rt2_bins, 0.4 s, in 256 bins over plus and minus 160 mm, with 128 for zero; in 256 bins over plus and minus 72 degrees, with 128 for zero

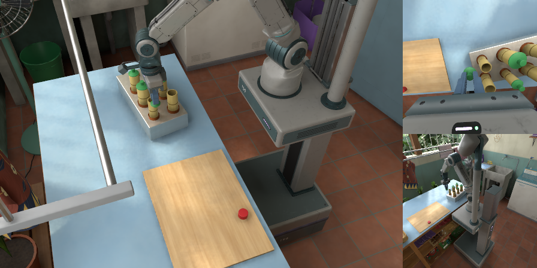R 529 -27 1006, -1 1 -100, 0 -100 -1, 14. Base. Camera 712 947 1896, -23 -63 -74, -94 34 0

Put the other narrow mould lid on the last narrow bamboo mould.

0 129 98 127 128 128 128 255 128 128 128
